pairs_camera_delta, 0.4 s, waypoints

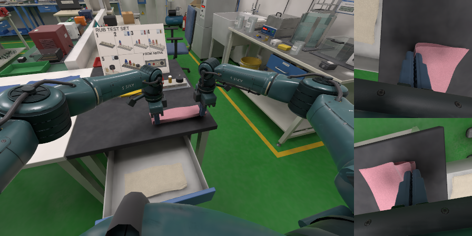R 113 -25 663, 0 71 70, 26 68 -69, 2. L -84 11 625, 1 71 70, -25 -68 69, 2. Base. Camera 1280, 0 -72 -69

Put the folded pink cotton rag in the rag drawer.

R: position x=-58 y=-44 z=-88 rotation rx=-1.4 ry=+0.4 rz=-0.2 grip=-2 | L: position x=-57 y=-45 z=-87 rotation rx=-1.3 ry=+0.0 rz=+0.1 grip=-2 | base forward=+0 left=+0 turn_left=+0.0
